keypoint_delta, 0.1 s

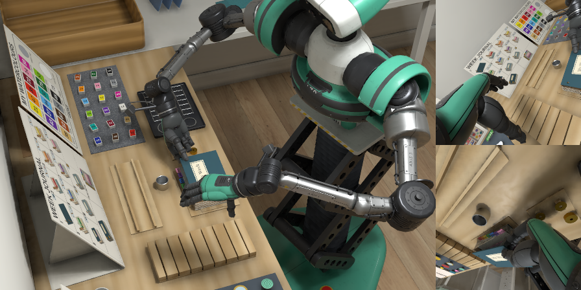R -82 1486 1460, 49 17 -86, -1 98 19, 0, tips 15 41 124, 23 53 126, 7 54 125, -10 42 56, -22 42 51. L -10 1347 1167, -21 98 8, 93 22 -29, 96, tips 15 12 123, 21 -106 124, 4 -106 125, -13 -107 122, -28 -104 102. Base. Camera 1553, 1 70 71, 100 -1 0

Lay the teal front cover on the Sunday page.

R500503500499499500499499500t502520491i498489495m499492496r500499501l501499501 L500500500 B500500500
